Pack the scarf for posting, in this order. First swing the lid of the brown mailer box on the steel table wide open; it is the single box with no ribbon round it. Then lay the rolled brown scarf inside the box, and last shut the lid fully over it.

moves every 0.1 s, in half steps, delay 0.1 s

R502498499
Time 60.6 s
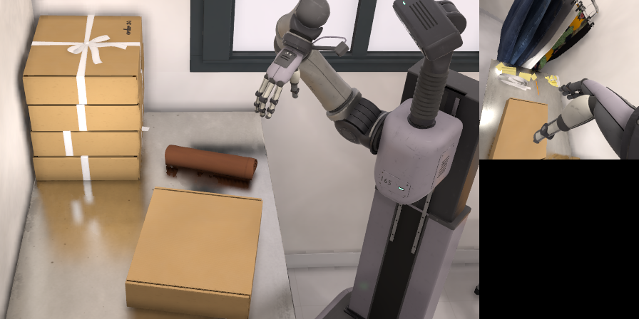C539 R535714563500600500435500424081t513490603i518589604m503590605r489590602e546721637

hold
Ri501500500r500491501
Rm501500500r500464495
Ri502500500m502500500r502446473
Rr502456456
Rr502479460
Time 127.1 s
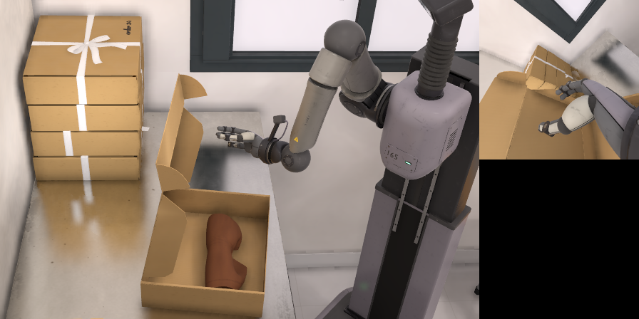C539 R504764600401490505499550586060t513503604i520575605m505575605r492534555e570694596

R500458459458510471500
R500458459460510471500
R500458459458510471500
R500460461458512471500
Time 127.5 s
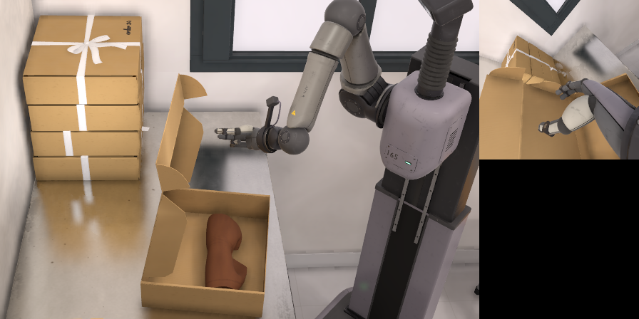C539 R504758594401508511514568572060t513503604i520575605m505575605r492534555e570687611

R500460461457512473500
R500460461457512473500
R500458461457510473500e471504557
R500458461458510471500
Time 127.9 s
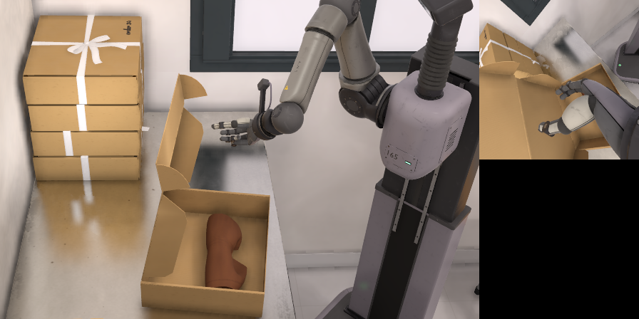C539 R504753588404526514529579554060t513503604i520575605m505575605r492534555e568686621

R497458462460510471500
R497460462460512471500
R497460462460512471500
R500460461458512471500
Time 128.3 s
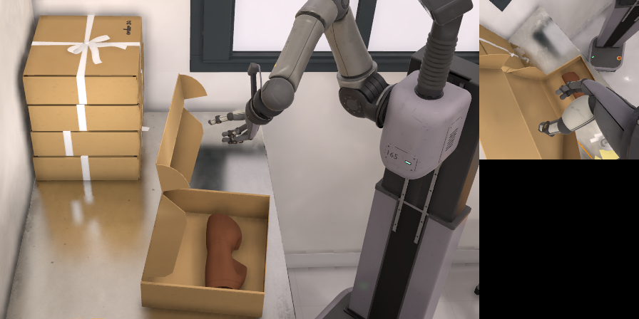C539 R503746581412546511547583530060t513503604i520575605m505575605r492534555e562687630

R499460463457510473500
R497458464457510473500
R488454464459510473500
R462440472463510476500
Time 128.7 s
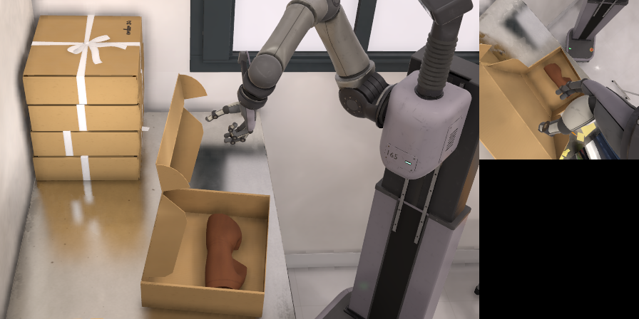C539 R503741576419559505559580510060t513503604i520575605m505575605r492534555e559689633

R433424479470508480500
R405416493481506487500
R392418504t500501500i500499500m500499500
R393452508
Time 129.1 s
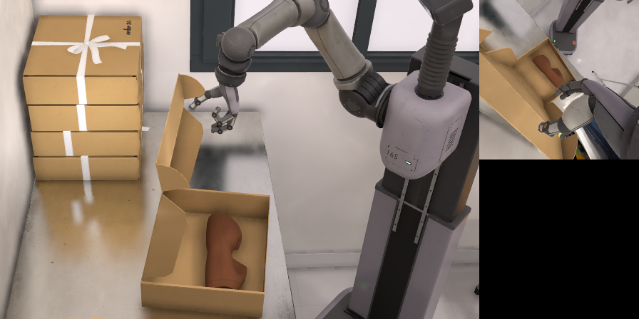C539 R492730573426568498568573495060t513503604i520575605m505575605r492534555e553693631

R403494507t500502500
R425536502500500502500t500506500i500497500m500498500
R446562501t500504500i500496500m500497500
R469570500t500504500i500498500m500498500
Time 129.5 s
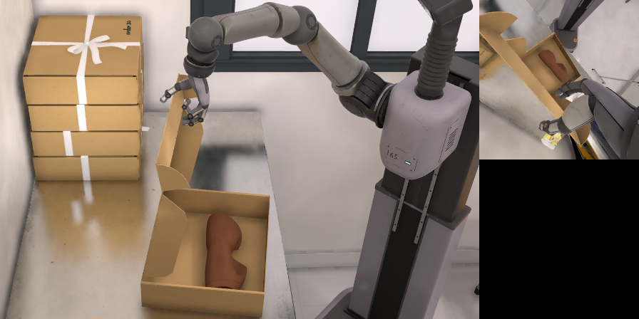C539 R477729574427568498568573494055t513506604i520573605m505574605r492534555e546699622

R487566501t500508500i500495500m500495500r500500499
R498546500t500501500i500499500m500498500r500500501
Rt500499500
Rr500500501
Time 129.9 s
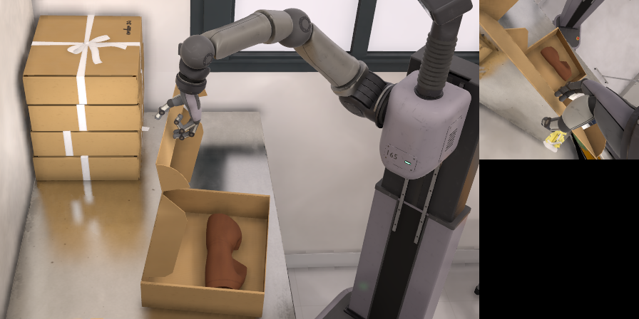C539 R474739574427568498568573494046t513511604i520570605m505570605r492534555e544702623

R504502499
hold
hold
hold
R521506497500502506500t500502500i500499500
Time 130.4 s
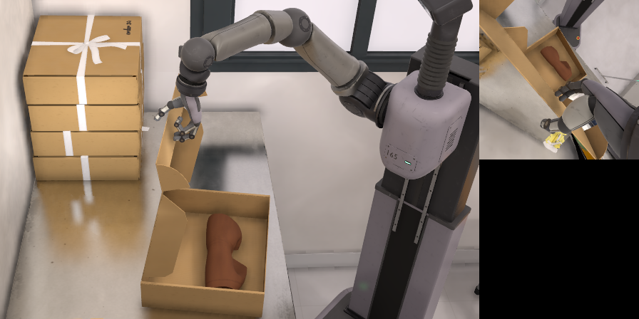C539 R474740574427568498568573494049t513508604i520570605m505570605r492534556e543702623

R543516494503502513500t500507500i500497500m500498500r500500499
R576526492506506524500t500504500i500496500m500497500e543458544
R601532490509508531500t500504500i500495500m501495500
R620538489509510537500i500499500m500499500
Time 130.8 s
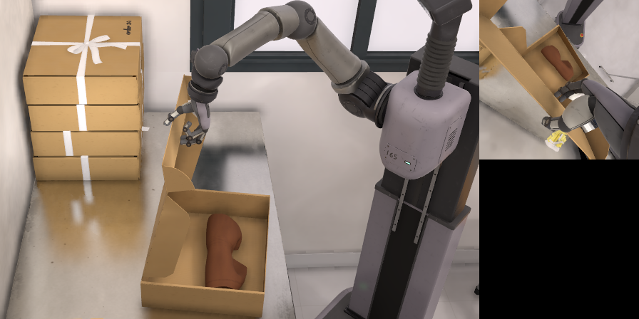C539 R481743573421562501562578495043t513513604i520567605m505568605r492534555e546699627

R624546490511510540500t500507500i500497500m500498500r500500499
R626554491510510542500t501512498i500495499m500496499r500500497
R622562492508512541500t501513498i499494499m500494499
R620568491507512539500t500496500i500501500m500499500r500500502
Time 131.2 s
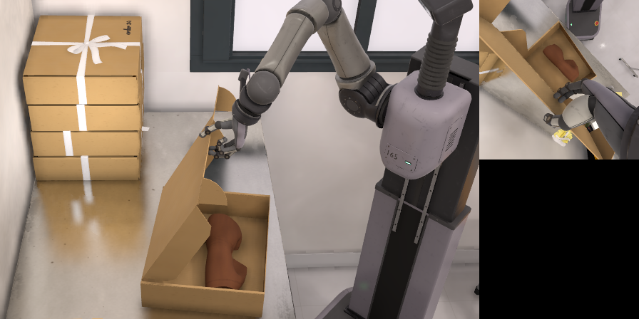C539 R499749571410542508542591497030t513521604i520563605m505564604r492534553e559689629

R613574493507512537500t499491501m500501501r500500503
R609580492506514533500t499489501m500502501e596488407
R605584493505514528500t499495501
R599590492504514524500t500499500e567516399
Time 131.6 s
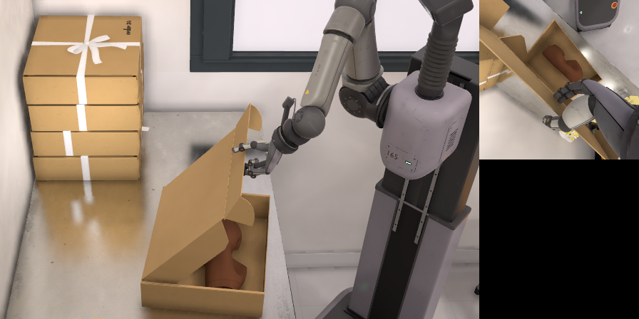C539 R517760570404523516523597498038t513514604i520565605m505565605r492534556e576684617

R595594493505514520500e532528407
R589598491503514513500e495538414
R582602492502512509500t500499500i500501500m500501500e471546418
R574604492501512504500t500499500e457556417
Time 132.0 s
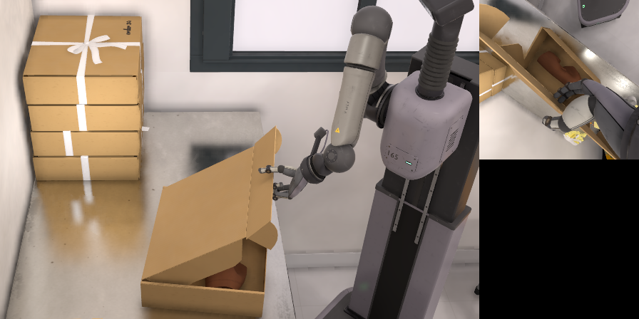C539 R532775569403512523512599499039t513514604i520565605m505565605r492534556e584687601

R568608492501512502500e464566413
R562612493500512500500e462576412
R557614494500512500500e459588416
R549610496500510500500e451594426
